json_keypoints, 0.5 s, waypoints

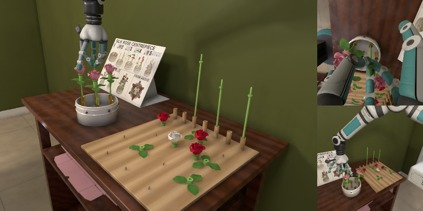R 576 405 215, -4 4 -100, 72 -69 -6, 4, tips 0 -9 145, 89 -29 145, 7 8 145, -6 8 146, -89 -29 145. Base. Camera 135 -471 418, 63 69 -37, 75 -66 3
{"arm": {"points": [581.7, 400.9, 335.3, 567.9, 413.4, 216.1, 585.0, 396.9, 214.8], "thumb": [0.0, -9.0, 144.8], "index": [89.3, -28.7, 144.6], "middle": [6.8, 8.1, 145.1], "ring": [-6.3, 8.1, 145.7], "little": [-89.4, -29.2, 145.2]}, "base": [0.0, 0.0, 0.000]}

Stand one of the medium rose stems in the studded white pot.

{"arm": {"points": [582.2, 400.7, 337.3, 567.6, 414.3, 218.3, 586.5, 396.0, 216.8], "thumb": [0.0, -9.9, 144.7], "index": [89.4, -28.7, 144.6], "middle": [7.7, 8.7, 145.2], "ring": [-6.6, 8.8, 145.3], "little": [-90.1, -29.1, 144.4]}, "base": [-0.3, 0.1, 0.000]}
